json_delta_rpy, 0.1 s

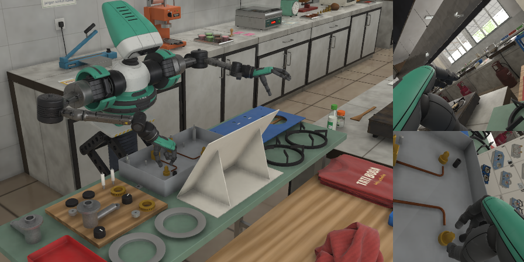R 480 -205 62, -1 -1 -100, 47 88 -2, 15, tips 15 26 124, 15 68 125, 6 43 74, -10 40 66, -21 39 60. L 556 495 223, 64 30 -71, -64 -30 -71, 96, tips 15 12 123, 21 -106 124, 4 -106 125, -13 -107 122, -28 -104 102. Base. Camera 1584 -1305 872, -60 70 -40, 76 65 0

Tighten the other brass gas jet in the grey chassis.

{"right": {"position": {"x": -0.6, "y": 0.2, "z": 0.0}, "rotation": {"roll": 0.1, "pitch": 0.3, "yaw": 11.7}}}
